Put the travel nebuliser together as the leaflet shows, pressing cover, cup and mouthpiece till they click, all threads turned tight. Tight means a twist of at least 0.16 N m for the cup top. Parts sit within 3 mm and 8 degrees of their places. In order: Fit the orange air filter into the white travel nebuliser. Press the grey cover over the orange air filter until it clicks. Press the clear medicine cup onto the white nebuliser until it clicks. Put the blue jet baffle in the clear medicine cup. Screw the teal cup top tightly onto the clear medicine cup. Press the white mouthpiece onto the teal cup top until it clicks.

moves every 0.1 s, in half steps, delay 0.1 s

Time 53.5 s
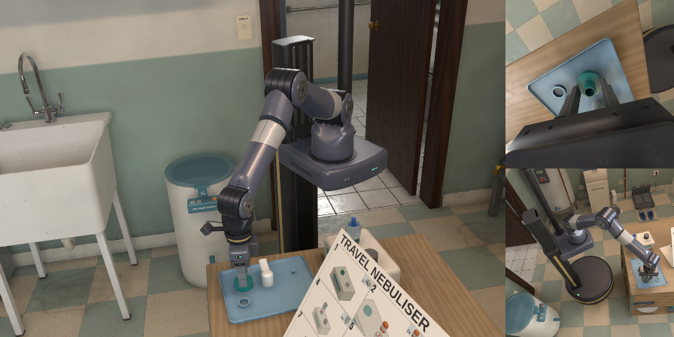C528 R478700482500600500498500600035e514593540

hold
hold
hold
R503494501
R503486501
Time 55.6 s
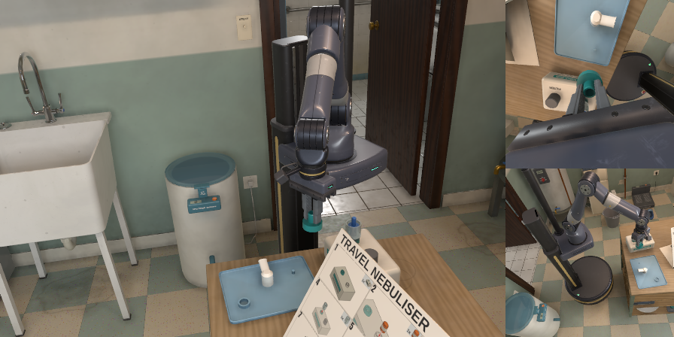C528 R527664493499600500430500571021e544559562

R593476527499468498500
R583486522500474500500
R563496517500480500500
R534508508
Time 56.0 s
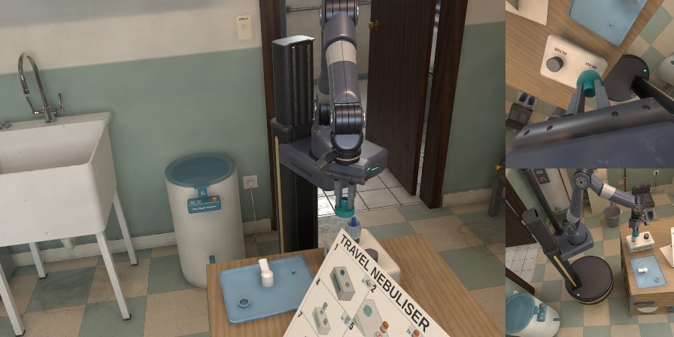C528 R547659499499600500415500552021e552554569

R510514504501496497500
R501510502
hold
hold
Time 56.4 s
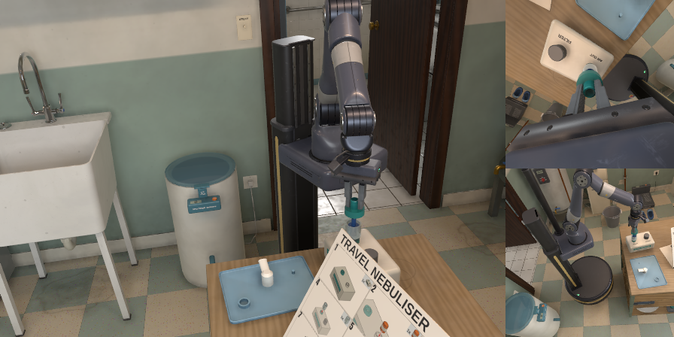C528 R552661500500600500412500548021e554554568

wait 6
R498500501
R498506501
R498510501
R498510501
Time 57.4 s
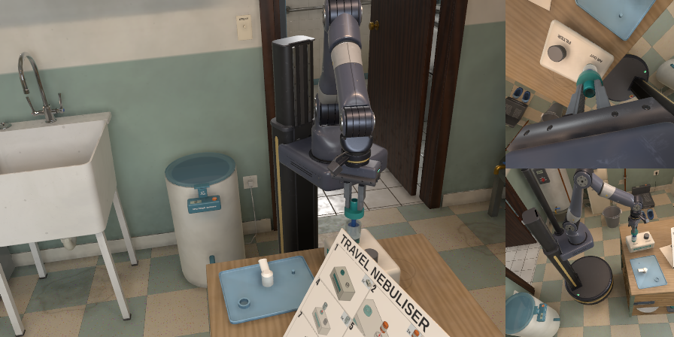C528 R552662500500600500412500548021e554554568

R498508501
R498510501
R500510500
R501510502
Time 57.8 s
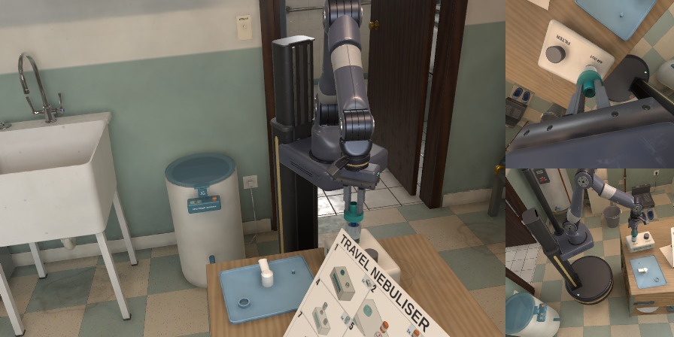C528 R551664499500600500412500548021e554555567

R501510502
R500510500
R498508501
R499508503
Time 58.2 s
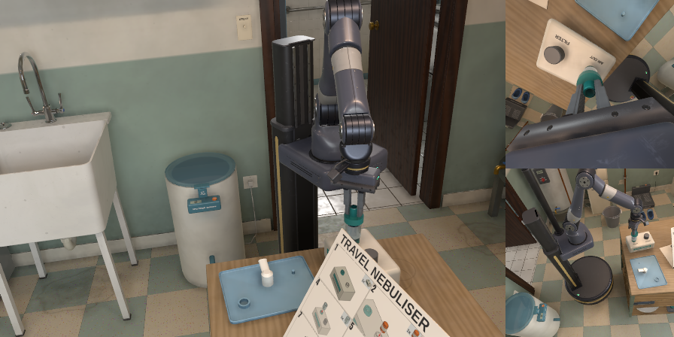C528 R551667499500600500412500548021e554556565

R499510503
R501510502
R500510500
R500510500
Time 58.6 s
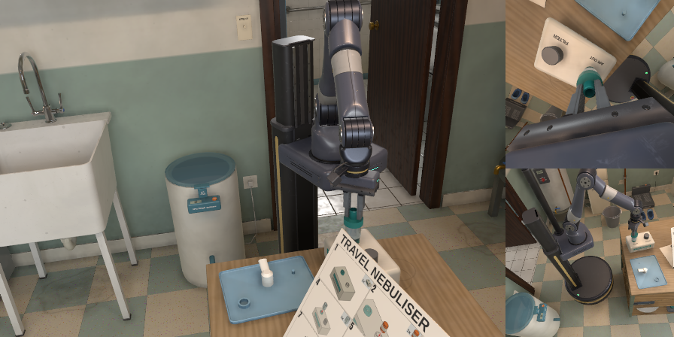C528 R551669500500600500412500548021e554556564

R500510500
R500510500498500501500
R498504501
R499506498
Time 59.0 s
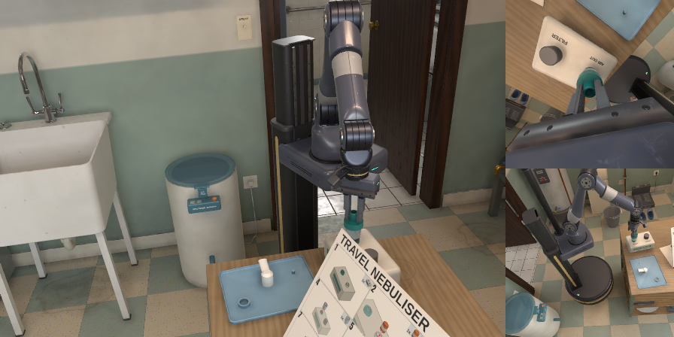C528 R551671500500600500412500548021e554557563

R499508498
R499510498
R500500500
hold
hold
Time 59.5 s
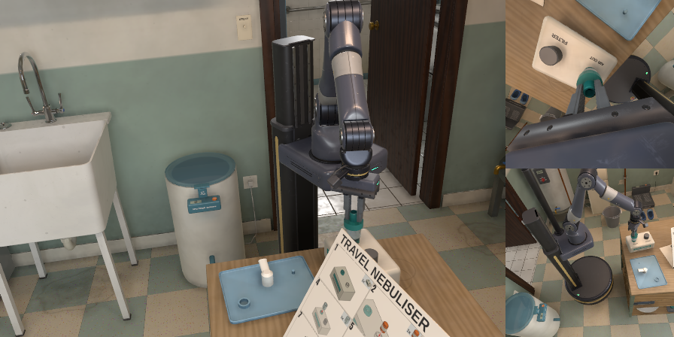C528 R551671500500600500412500548021e554557563

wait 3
R497502499500516500500
R497504499500536500500
R497506499498568501500
R497506499498594501500
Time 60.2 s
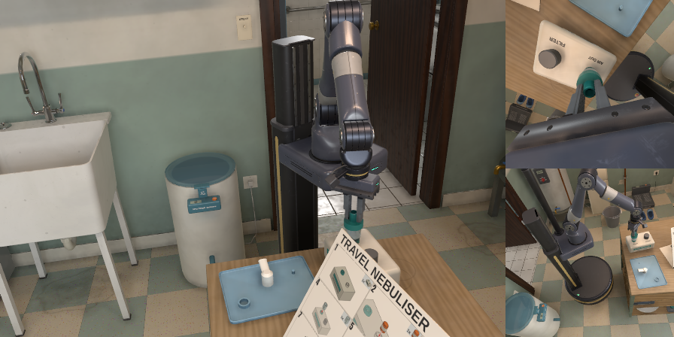C528 R551671500500600500419500558021e554557563

R497506499500606500500
R497506499500608500500
R498506501500608500500
R498506501500608500500
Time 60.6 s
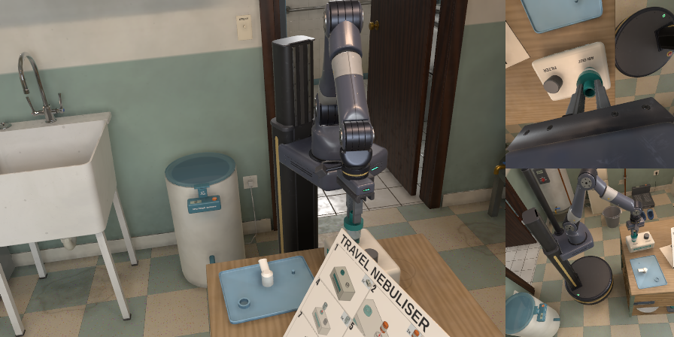C528 R552671500500600500480500598021e554557563

R498506501500608500500
R498506501500608500500
R498506501500608500500
R498506501500608500500
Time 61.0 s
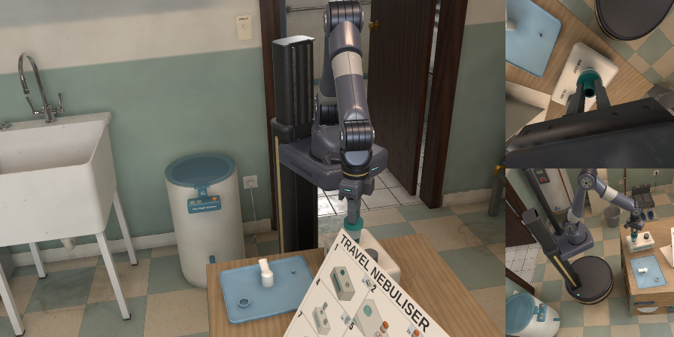C528 R551671500500600500556500583021e554557563

R498506501500610500500
R498506501500608500500
R498506501500610500500
R498506501500608500500
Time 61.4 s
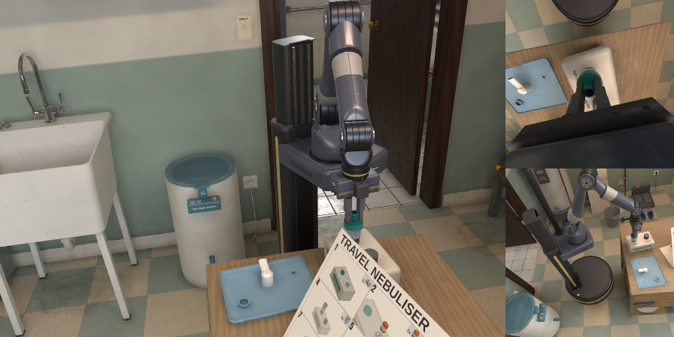C528 R551671500500600500599500517021e554557563

R498506501500608500500
R498506501500610500500
R498506501500608500500
R500506500500606500500
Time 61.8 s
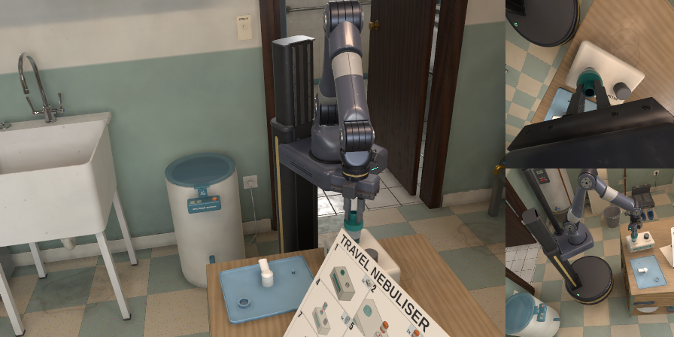C528 R551671500500600500580500440021e554557563

R500506500500608500500
R500506500500608500500
R500506500500608500500
R500506500500608500500
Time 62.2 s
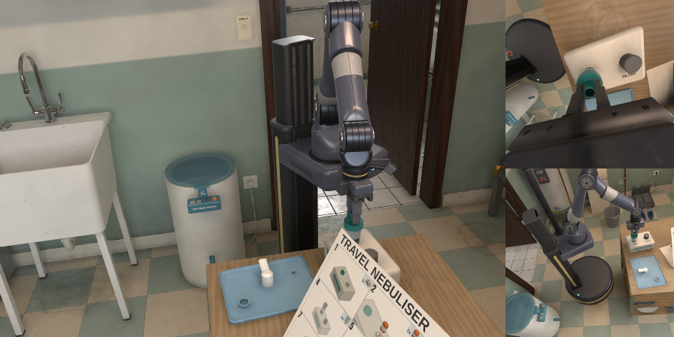C528 R551671500500600501513500401021e554557563

R500506500500608500500
R500506500500608500500
R500506500500608500500
R500506500500606500500
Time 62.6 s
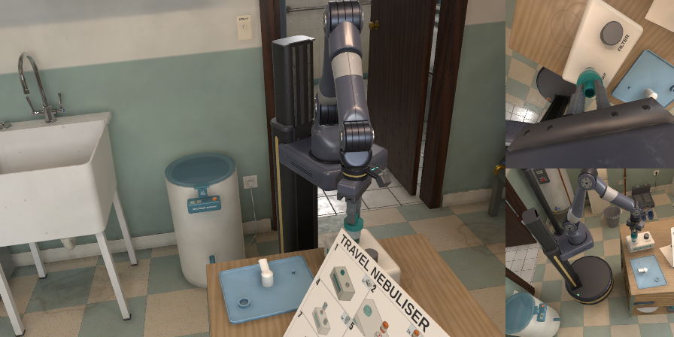C528 R551671500500600500438500422021e554557563

R500506500500586500500
R500504500500562500500
R500502500500534500500
hold
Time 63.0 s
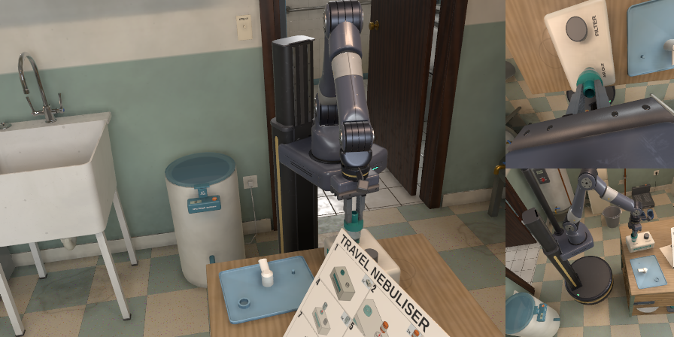C528 R551671500500600500404500474021e554557563

R499500498
hold
hold
R500500500
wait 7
R500500500500500500511
hold
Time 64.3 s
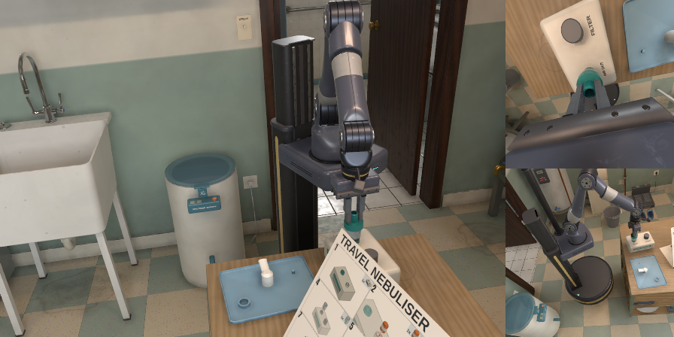C528 R551671500500600500402500479021e554557563

hold
hold
R499498503500496500500
R498498501500476500500
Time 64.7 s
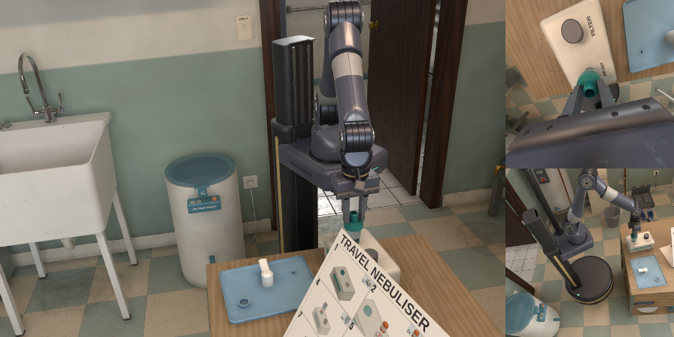C528 R551671500500600500402500478032e554557563

R498500501500452500500
R500500500500426500500
R500500500500404500500
R500500500500396500500
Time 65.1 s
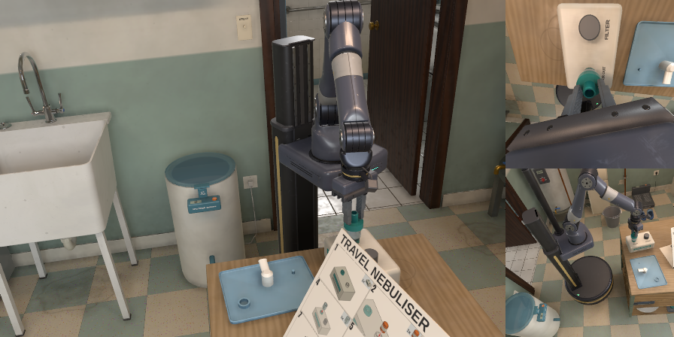C528 R551671499500600500420500439032e554557563

R499500503500394500500
R499500503500394500500
R501498502500394500500
R500498500500396500500
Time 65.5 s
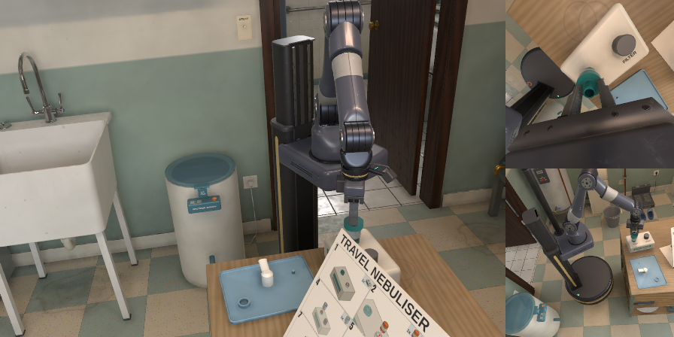C528 R551672500500600500488500401032e554557563

R500498500500394500500
R498500501500394500500
R499500503500394500500
R499500503500394500500
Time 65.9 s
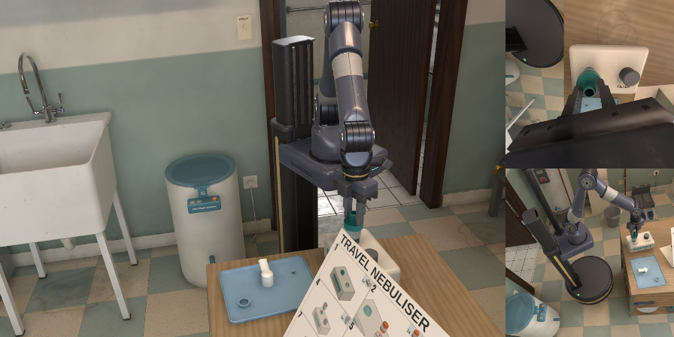C528 R551671499500600500563500422032e554557563

R500498500500396500500
R500498500500396500500
R501500502500394500500
R499500503500394500500
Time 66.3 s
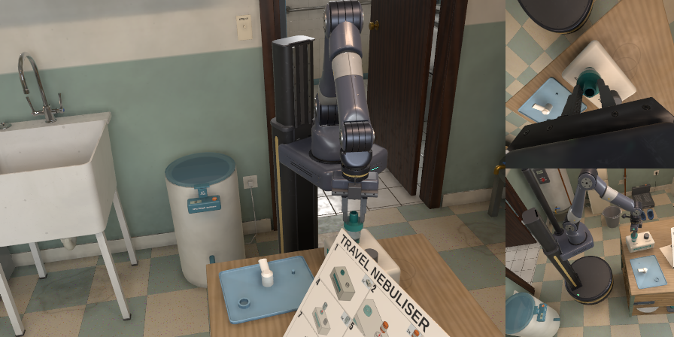C528 R551671499500600500599500490032e554557563

R498498501500394500500
R500498500501394502500
R501500502501400502500
R501500502500420500500
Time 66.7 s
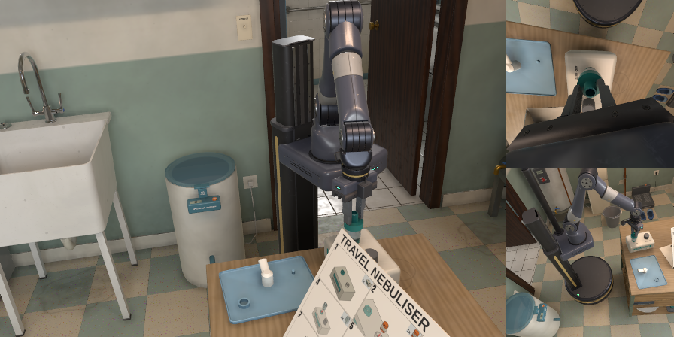C528 R551671499500600500577500564032e554557563

R498500501500442500500
R498498501500470500500
R500498500500490500500
hold
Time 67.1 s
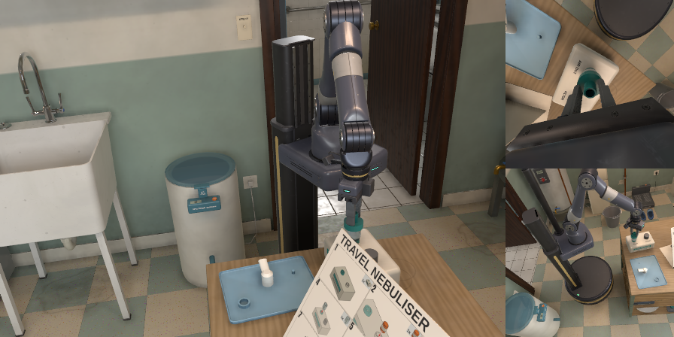C528 R551671499500600500550500587032e554557563

R501500502
R499500503500500500468
hold
hold
hold
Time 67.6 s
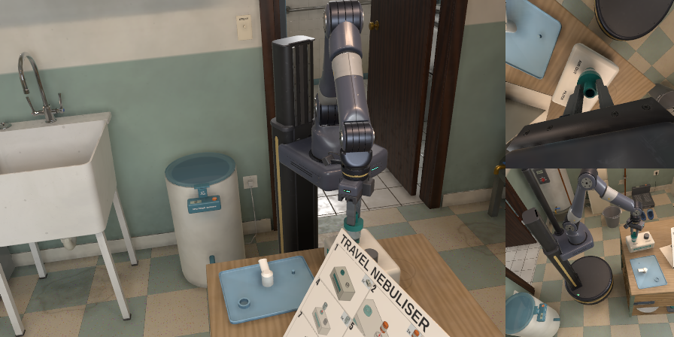C528 R551671500500600500549500587023e554557563

hold
hold
R500500500500506500500
R500500500500524500500
R500500500500546500500
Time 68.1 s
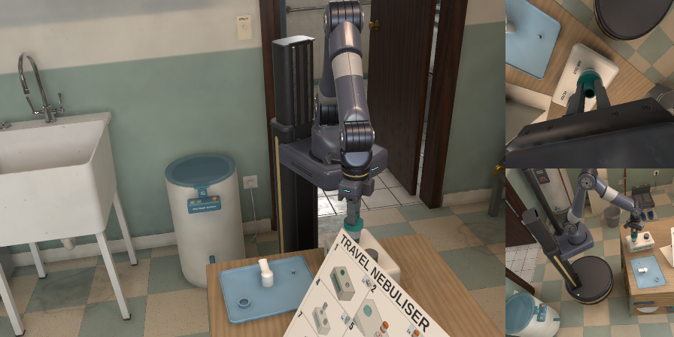C528 R551671500500600500551500586021e554557563

R500500500500572500500
R500500500500590500500
R500500500500598500500
R500500500498600501500
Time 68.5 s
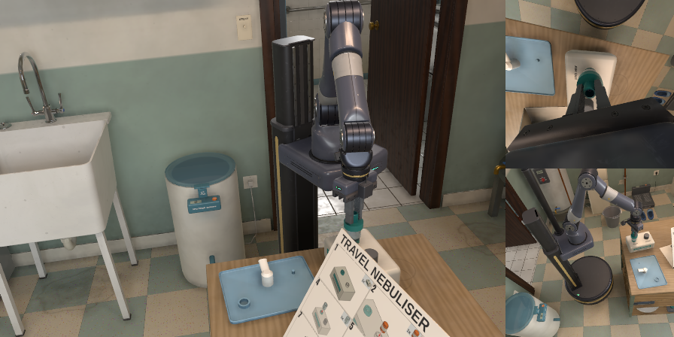C528 R551671500500600501586500552021e554557563

R500500500498600501500
R499500498499600498500
R499500498499600498500
R499500498498598501500
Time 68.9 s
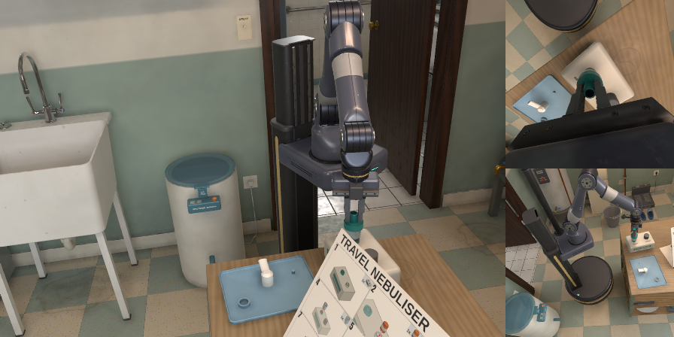C528 R551672500500600501598500479021e554557562

R499500498498600501500
R497500499498600501500
R497500499498600501500
R497500499498598501500
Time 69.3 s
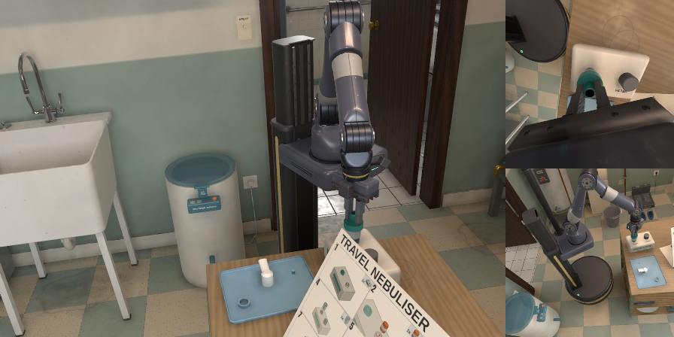C528 R552672500500600501557500418021e554558562

R498500501498600501500
R498500501498600501500
R498500501500600500500
R498500501500596500500
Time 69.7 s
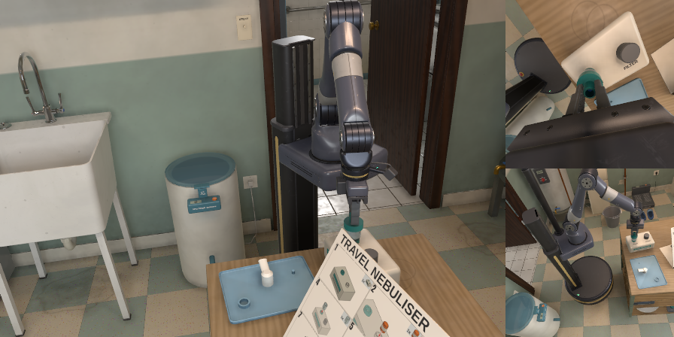C528 R552672500500600500486500401021e554557563

R498500501501578502500
R498500501501564502500
R498500501500558500500
R498500501500552500500
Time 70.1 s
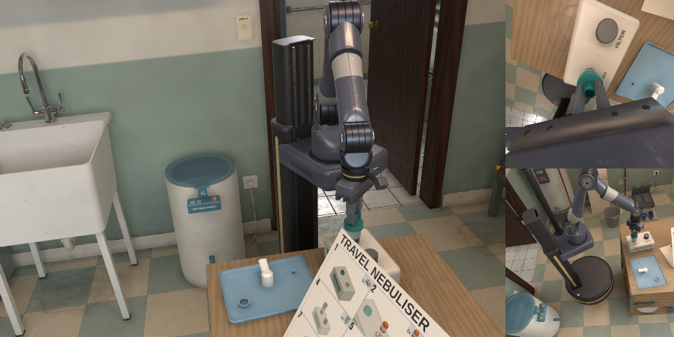C528 R552672500500600500432501427021e554558562

R498500501500540500500
R498500501500530500500
R498500501500526500500
R498500501500524500500
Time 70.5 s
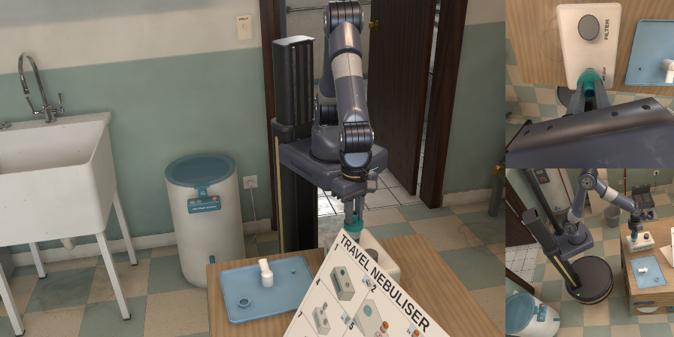C528 R551672499501600500413501451021e553557562

hold
hold
R498500501500502500527
hold
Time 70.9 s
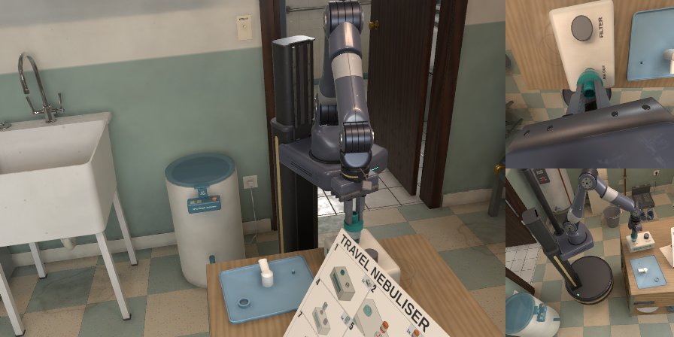C528 R551672499501600500408501460021e553557562

hold
hold
R501498502
R501492502
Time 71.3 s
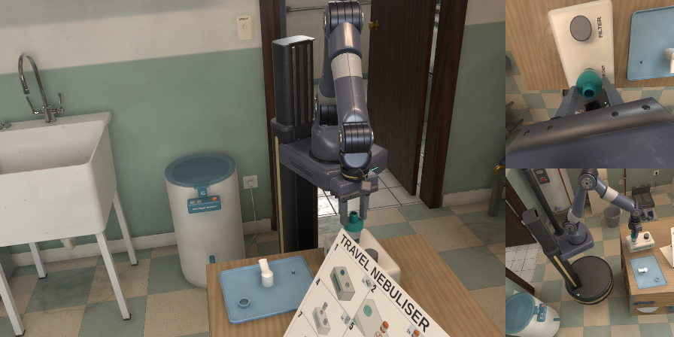C528 R551672499501600500408501461048e553558562

R501484502
R498472501
R497462499499500503500
R479458496499502503500
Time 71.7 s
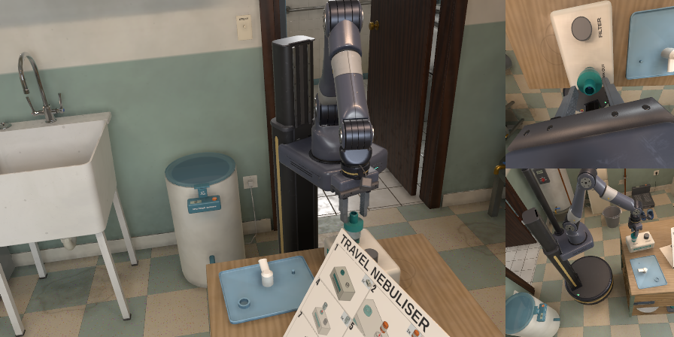C528 R551669499501600500408501461048e553556564

R452462487500504500500
R422474478500506500500
R404490472500506500500
R399500470500508500500
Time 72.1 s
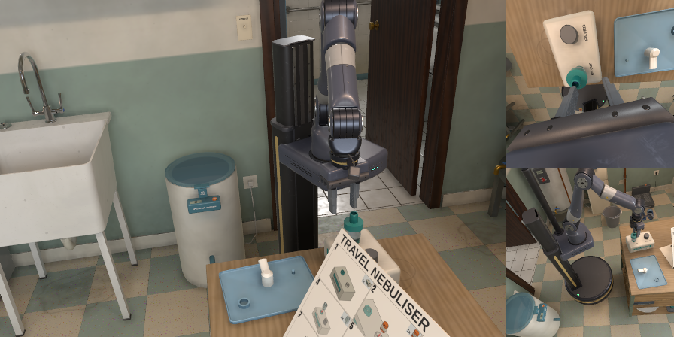C528 R542661497500600500407500463048e550555566

R399506470500508500500
R400516472500508500500
R402526473501508502500
R409540475501508502500
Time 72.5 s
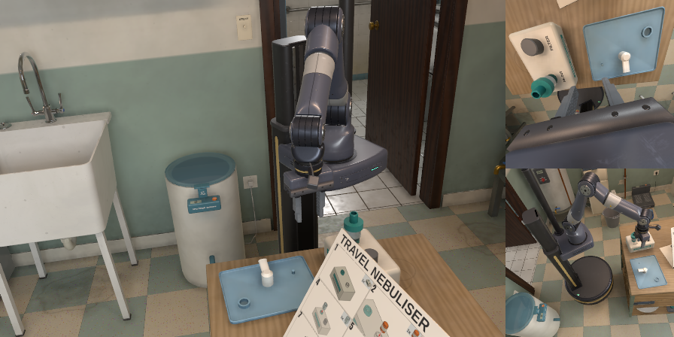C528 R519663490500600500405500469048e540561559

R417556476498508501500
R426570478498508501500
R441580483501506502500
R456580488501506502500
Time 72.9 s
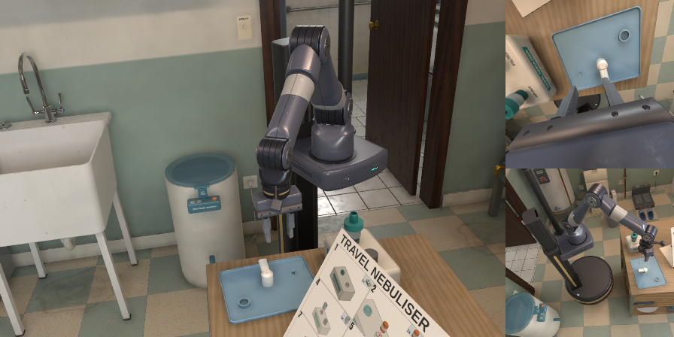C528 R501674485500600500403500474048e530571551

R471570492498506501500
R481552495
R493534499
R498516501
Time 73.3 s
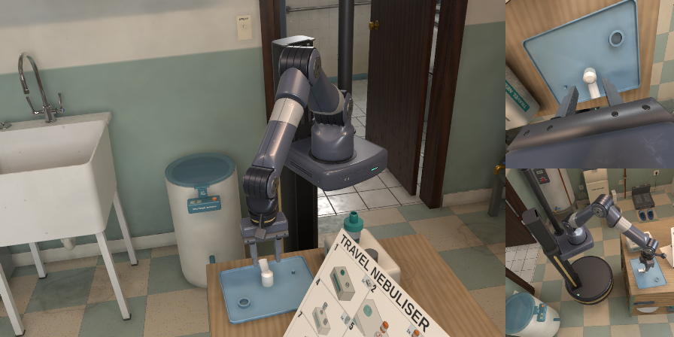C528 R493690483500600500402500478048e523581544

R501504502
hold
hold
hold
hold
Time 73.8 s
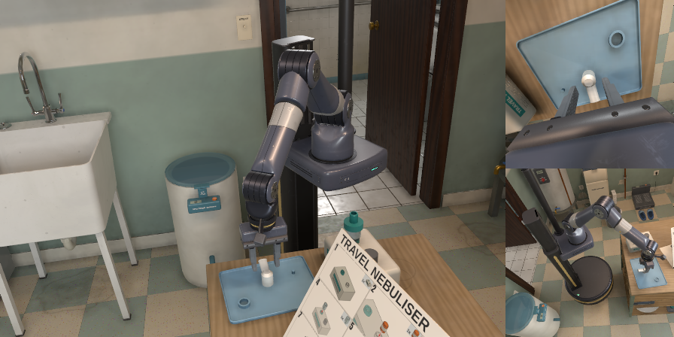C528 R493692483500600500402500478048e523582543

R501500502
R503504501
R503510501
R503520501
R503530503500498500500
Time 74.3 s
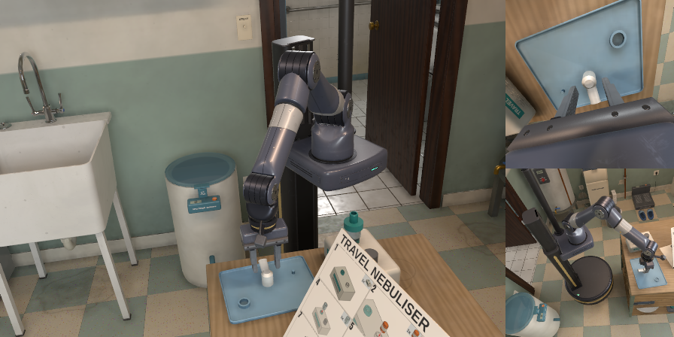C528 R493694483500600500402500478048e523583543

R503536503
R501534502
R500526500
R500514500
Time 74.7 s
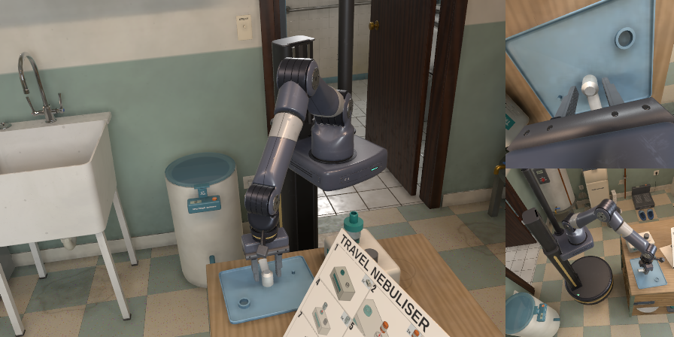C528 R494701483500600500403500477048e522587540

R501504502
hold
R501500502
hold
R501498502500500500460
R501498502500500500460
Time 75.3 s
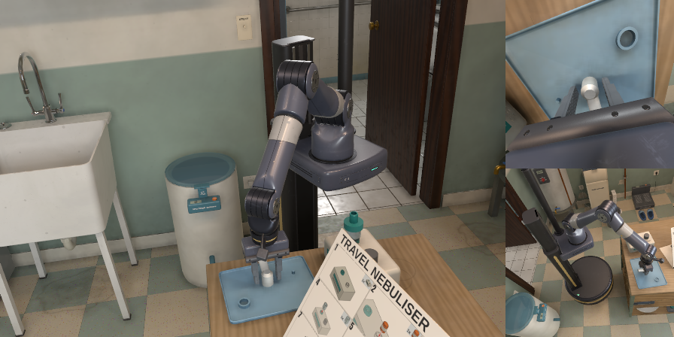C528 R494703483500600500403500477048e522588540

R501498502500500500463
hold
hold
hold
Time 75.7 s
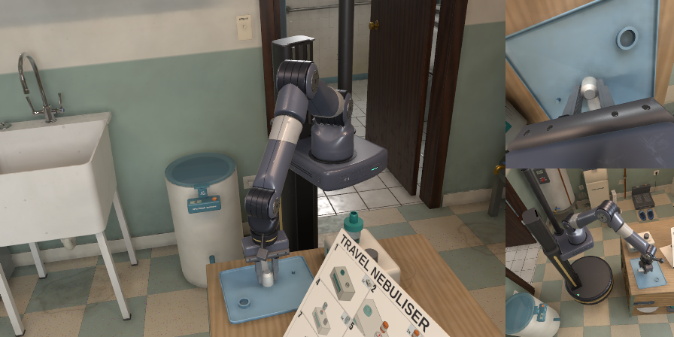C528 R494703483500600500403500477029e522588540

hold
R501490502
R501478502
R503464503500496500500
R510454503500488500500
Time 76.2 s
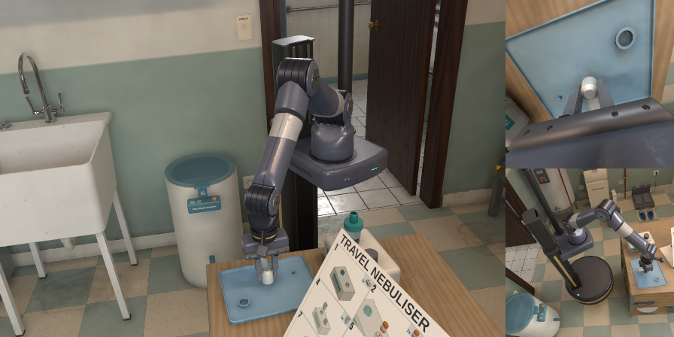C528 R494700483500600500403500477029e522587540

R530444509502474499500
R550436516502458499500
R565436521500446500500
R575438525499438498500
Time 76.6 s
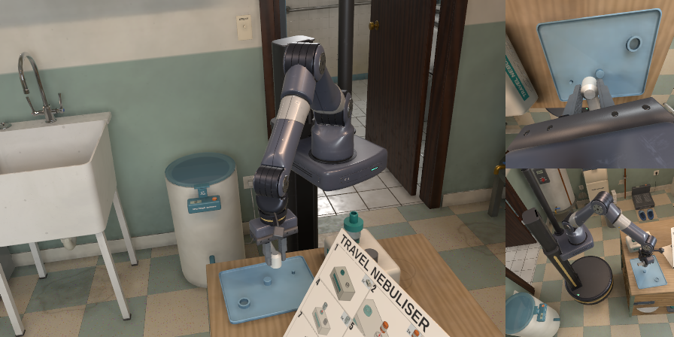C528 R501687485500600500411500454029e527578545

R578444526501436497500
R577446524502436499500
R577450524500436500500
R576452523500436500500
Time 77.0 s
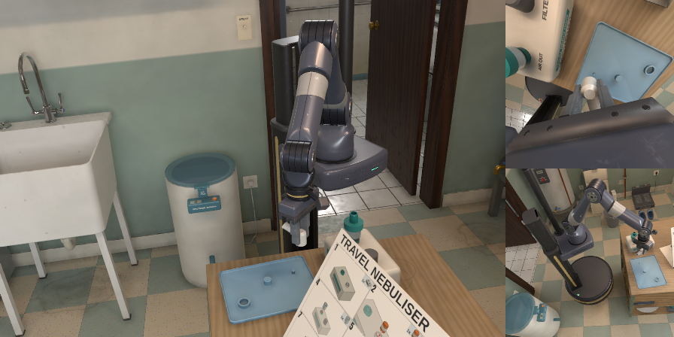C528 R518675490500600501443500418029e537567553

R577450524500436500500
R578450526502436499500
R580452526502438499500
R582454525499440498500
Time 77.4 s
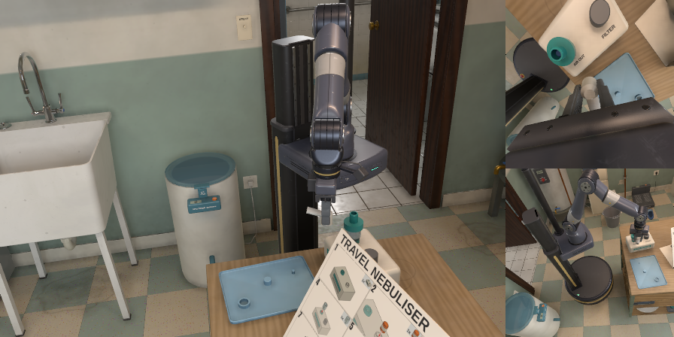C528 R535665495499600501488501401029e546559561

R575464523499448498500
R562474520502460499500
R538494513502476499500
R516510507500490500500
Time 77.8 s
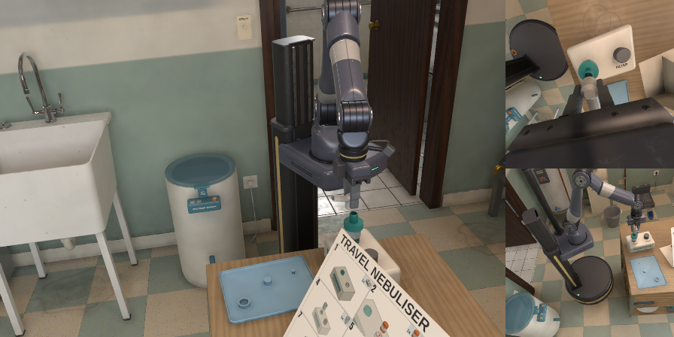C528 R550658499499600500523501403029e553554569

R505512502
hold
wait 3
R498502501
R498506501
